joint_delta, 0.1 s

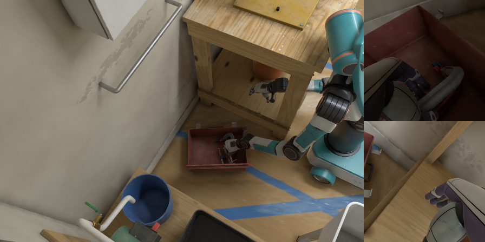R joints 22 1 -33 106 -22 -70 34, 520 -1 294, 0 0 -100, 100 0 0, 93, tips 15 -10 122, 21 103 119, 4 105 123, -13 105 119, -28 101 98. L joints 32 15 -14 54 0 -25 54, 555 269 72, 2 -26 -97, -85 -52 12, 31, tips 14 -23 122, 24 -73 123, 6 -64 122, -8 -30 73, -18 -31 64. Torso joints 12. Camera 235 950 2009, 32 -31 -89, -85 -52 -12

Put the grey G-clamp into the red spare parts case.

R500500500499500501500500 L482521485559511463516531t500521498i500489500m500486500r500499504l500499505
